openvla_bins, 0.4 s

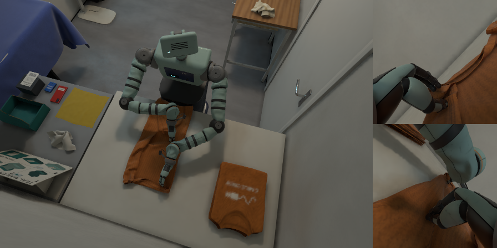R -86 99 1386, -2 58 81, -9 81 -58, 0, tips 10 40 102, 17 35 103, 2 40 105. L -137 336 1258, -17 85 50, 23 -46 86, 26, tips 12 -18 104, 18 -55 106, 4 -58 105. Base. Camera 1315, 1 -42 -91

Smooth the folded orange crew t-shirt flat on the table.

128 128 128 128 128 128 0 128 128 128 128 128 128 128 128 128 130 125 132 128 128 128 32 128 124 128 128 133 128 128 134 128 128 128 128
